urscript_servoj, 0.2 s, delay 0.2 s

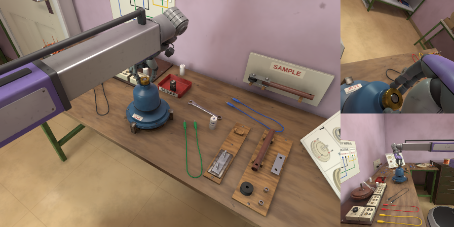R joints 8 90 274 30 -112 -125, 730 -14 201, 2 0 -100, -55 84 -1, 30, tips 15 24 122, 24 69 123, 6 70 123, -9 31 78, -18 32 70. Torso joints 700. Camera 220 -477 696, 59 41 -70, 56 -83 -1
servoj([0.1310, 1.5762, 0.274, 0.5167, -1.9567, -2.1805])
rq_move(172)
set_thumb([0.015, 0.024, 0.122])
set_index([0.024, 0.069, 0.123])
set_middle([0.006, 0.070, 0.123])
set_ring([-0.009, 0.031, 0.078])
set_little([-0.018, 0.032, 0.070])
set_torso([0.700])

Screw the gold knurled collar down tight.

rq_move(224)
set_thumb([0.018, 0.055, 0.111])
set_index([0.022, 0.051, 0.119])
set_middle([0.006, 0.055, 0.118])
set_ring([-0.009, 0.030, 0.074])
set_little([-0.016, 0.031, 0.066])
